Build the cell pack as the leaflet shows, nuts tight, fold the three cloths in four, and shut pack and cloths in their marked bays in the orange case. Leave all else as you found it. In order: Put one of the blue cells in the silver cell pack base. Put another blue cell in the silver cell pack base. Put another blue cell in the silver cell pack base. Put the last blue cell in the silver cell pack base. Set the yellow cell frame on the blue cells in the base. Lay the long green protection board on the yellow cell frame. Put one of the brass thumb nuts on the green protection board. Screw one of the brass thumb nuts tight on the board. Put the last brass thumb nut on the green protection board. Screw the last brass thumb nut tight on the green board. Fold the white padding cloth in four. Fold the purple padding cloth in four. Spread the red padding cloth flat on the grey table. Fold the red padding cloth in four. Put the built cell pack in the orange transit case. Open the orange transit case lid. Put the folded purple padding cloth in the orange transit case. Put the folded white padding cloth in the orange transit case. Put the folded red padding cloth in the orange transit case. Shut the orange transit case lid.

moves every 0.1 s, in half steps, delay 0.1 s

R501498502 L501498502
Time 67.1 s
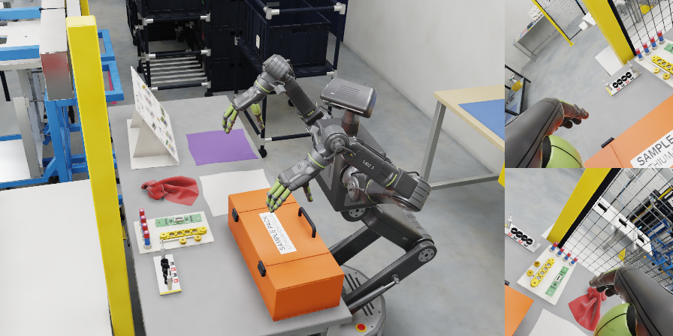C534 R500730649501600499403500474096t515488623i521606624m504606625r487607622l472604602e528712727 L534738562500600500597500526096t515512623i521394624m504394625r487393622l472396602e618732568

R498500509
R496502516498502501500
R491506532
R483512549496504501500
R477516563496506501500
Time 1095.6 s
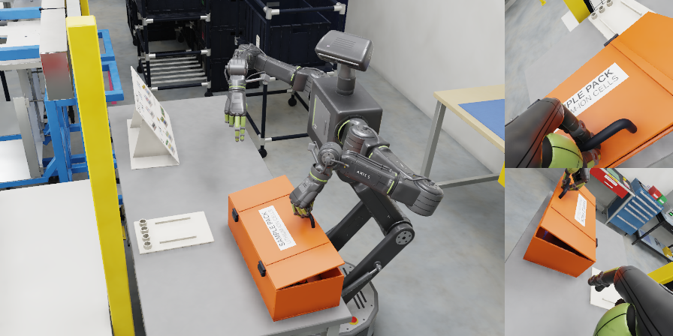C534 R495755690500600500499500400096t515488623i524606624m507606626r490540566l478539560e500725787 L549771591525596508592474530000t517459624i521450625m507454622r490457556l478458551e629739572

L502508501
L502508501
L502508501
L501508502501500498500
L501508502
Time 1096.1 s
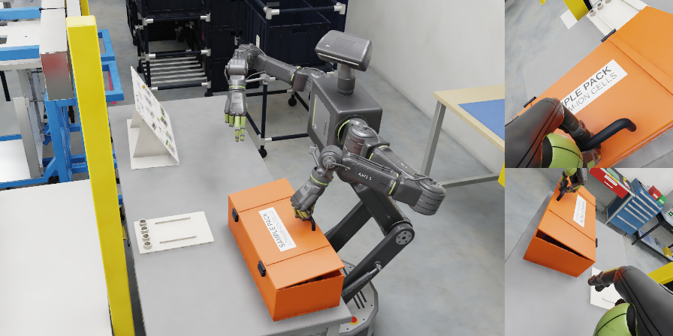C534 R495755690500600500499500400096t515488623i524606624m507606626r490540566l478539560e500725787 L550774591525596508592474530000t517459624i521450625m507454622r490457556l478458551e631739573

L501508502
L501508502
L501508502
L501508502
L500506500
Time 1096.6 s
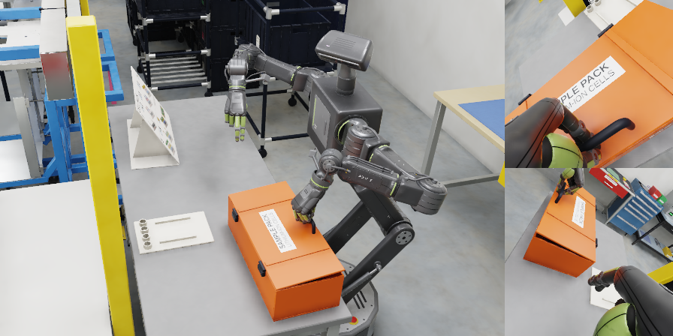C534 R495755690500600500499500400096t515488623i524606624m507606626r490540566l478539560e500725787 L551777591526596509591473530000t517459624i521450625m507454622r490457556l478458551e633739574

L498504501
L498502501
hold
hold
hold
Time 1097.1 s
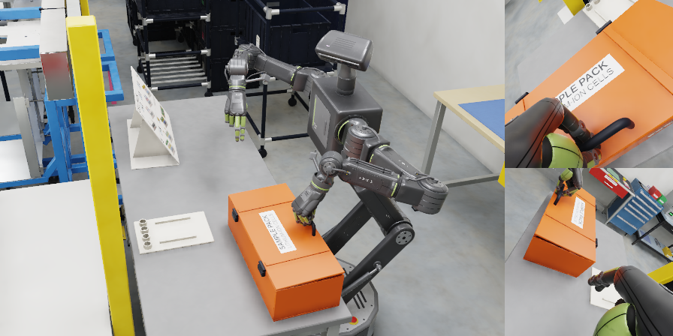C534 R495755690500600500499500400096t515488623i524606624m507606626r490540566l478539560e500725787 L551779591526596509591473530000t517459624i521450625m507455622r490457556l478458551e633739575

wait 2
L498498501
L498500501
L496500501
L496500501
L498500501t506481492
L498500501
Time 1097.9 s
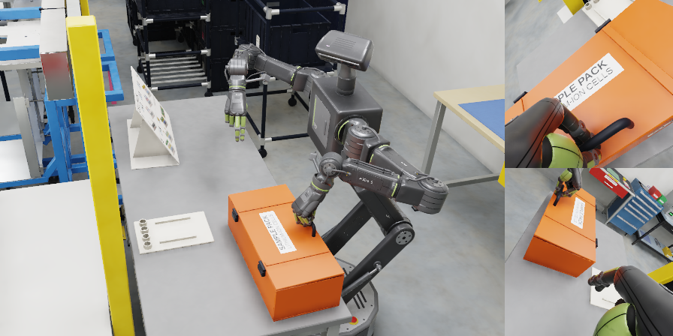C534 R495755690500600500499500400096t515488623i524606624m507606626r490540566l478539560e500725787 L551780592526596509591473530000t517460624i521450625m507455622r490457556l478458551e634739575

L496500501
L496500501
L496500501
L496500501
L496500501
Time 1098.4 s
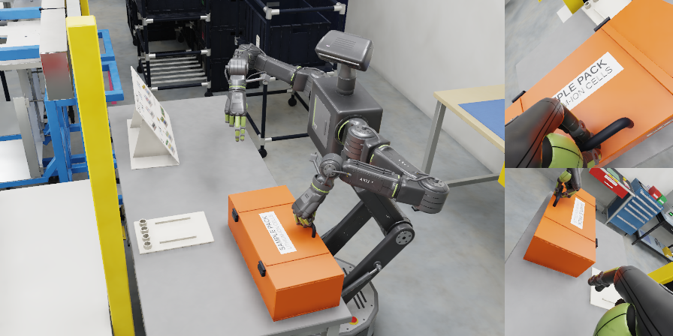C534 R495755690500600500499500400096t515488623i524606624m507606626r490540566l478539560e500725787 L551781592526596509591473530000t517459624i521450625m507455622r490457556l478458551e634739575

L496500501
hold
L496500501
hold
hold
L496498501
hold
L496498501
hold
hold
hold
L499496502
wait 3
L499496502
hold
hold
Lt506483492i500511495
L499498502t504488495i500508497m499502499
Lt501498499i500501500m499500500
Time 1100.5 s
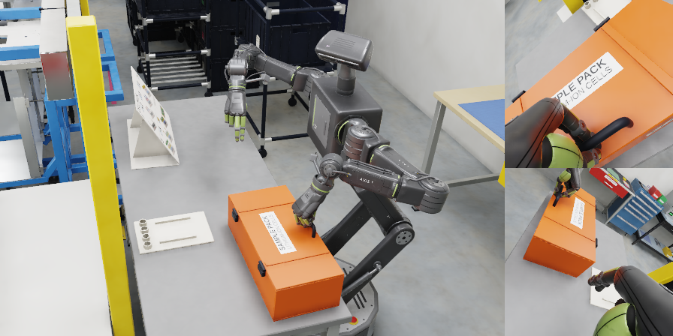C534 R495755690500600500499500400096t515488623i524606624m507606626r490540566l478539560e500725787 L552781592526596509591473530000t518459623i523450625m506455622r490457556l478458551e634739575

Lt499504500i498497501m500498500
Lt499506500i499495501m501496500
L501498502t499507500i499492501m501493501
Li500489499m501491502r500501502l500500503
Lt499501500i501492498m500492502r500502506l500501504
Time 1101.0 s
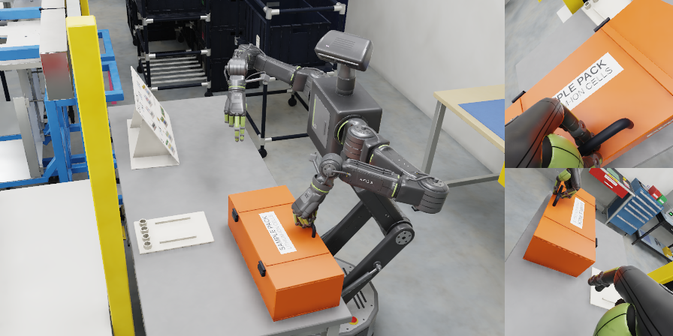C534 R495755690500600500499500400096t515488623i524606624m507606626r490540566l478539560e500725787 L551781592526596509591473530002t516465623i521448626m507449623r490457556l478458551e634739575

Lt499499501i502487498r500501504l501502506
Lt499502501i503487498m500494501r501503504l501501503
L498498501i502492500m500495501r500502503l500500502
Lt499505500i502491501m500493501r500501503l500500502
L499498502499498498500i501495502r500500502
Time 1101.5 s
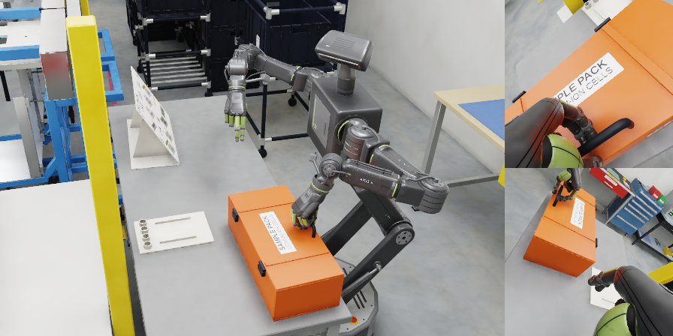C534 R495755690500600500499500400096t515488623i524606624m507606626r490540566l478539560e500725787 L551781591526596509591473530016t515468624i524435623m507439625r490461563l478460557e634739575

L501496502t500505500i501492502m499493500r500500502
L501496502t500504500i501492502m499493500r500500502
L501496502t500506500i501489501m500493500r500499501l500501501
L501496502i501490501m500496500r500499501
L501496502t500504500i500490501
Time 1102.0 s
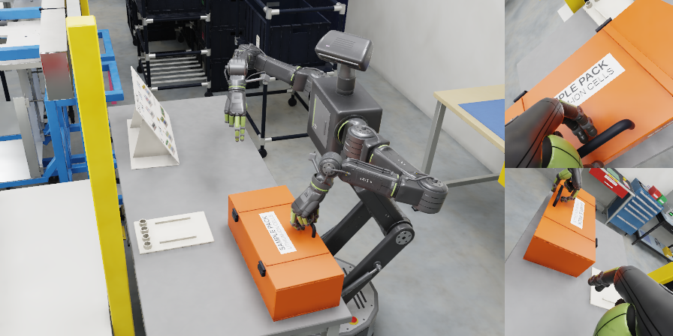C534 R495755690500600500499500400096t515488623i524606624m507606626r490540566l478539560e500725787 L551780592527596509591472531031t515475624i524428624m506429625r490460565l478461559e633738575

Li500493501m500499500l501500501
Li500495501
Li500497501
hold
Li500498501
Li500499501
L501498502
L498490501i500499500
L494476500i501500500
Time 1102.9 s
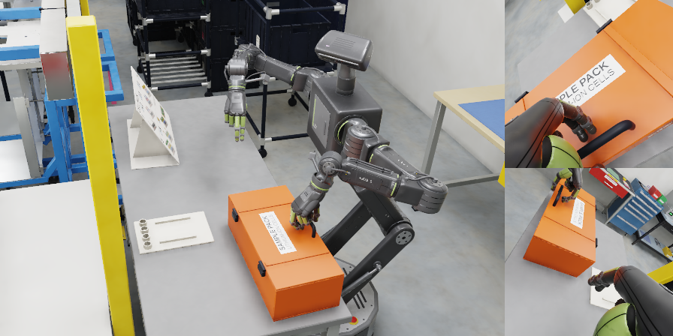C534 R495755690500600500499500400096t515488623i524606624m507606626r490540566l478539560e500725787 L551779592527596509591472531036t515478624i524425626m506428625r490460566l479461560e633739574

L489456499i500503499
L487444498500502500500t500503500i500501499m500498500
L488448493501502502500
L489456491499502504500t500505500i500496500m500495500
L492464488497502505500
